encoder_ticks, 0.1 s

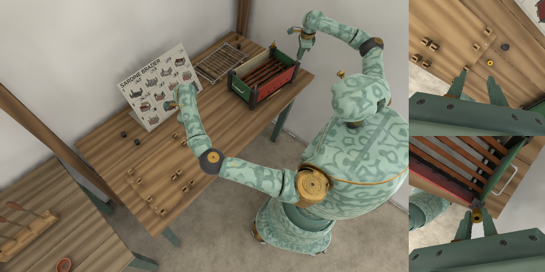R joints 106 70 -84 89 135 -125 26, 500 -460 997, 0 0 -100, 59 -81 0, 21. L joints 106 32 -87 63 132 -120 -83, 627 254 996, 0 0 -100, 40 -91 0, 44. Torso joints 261. Base. Camera 127 639 1912, 38 -36 -85, -73 -68 -4
3253,2846,1088,3059,3585,631,2348,21,3258,2407,1059,2768,3553,682,1101,44,261,0,0,2048

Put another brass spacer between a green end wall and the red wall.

3243,2848,1089,3062,3575,644,2341,11,3258,2407,1059,2768,3553,682,1101,44,261,0,0,2048
